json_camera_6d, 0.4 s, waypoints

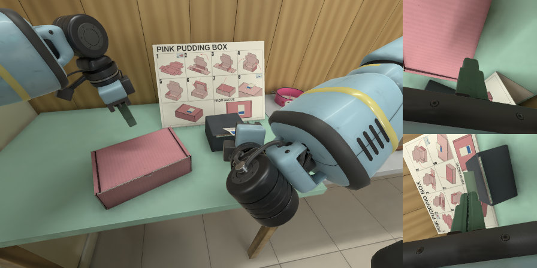R 97 2 419, 8 -34 94, -2 94 35, 0. L -192 -35 458, 16 70 69, -50 -55 67, 0. Base. Head -16 40. Camera 405, 0 -76 -64
{"right": {"position": [0.097, 0.002, 0.419], "rotation": [0.996, 0.047, -0.071, -0.019, 0.938, 0.346], "gripper": 0.000}, "left": {"position": [-0.192, -0.035, 0.458], "rotation": [-0.850, 0.454, -0.268, -0.503, -0.547, 0.669], "gripper": 0.000}, "base": [0.000, 0.000, 0.000], "head": [-0.281, 0.700]}

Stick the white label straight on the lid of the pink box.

{"right": {"position": [-0.057, 0.015, 0.397], "rotation": [0.990, -0.097, 0.098, 0.058, 0.936, 0.347], "gripper": 0.000}, "left": {"position": [-0.193, -0.035, 0.458], "rotation": [-0.850, 0.454, -0.268, -0.503, -0.547, 0.669], "gripper": 0.000}, "base": [0.000, 0.000, 0.000], "head": [-0.279, 0.700]}
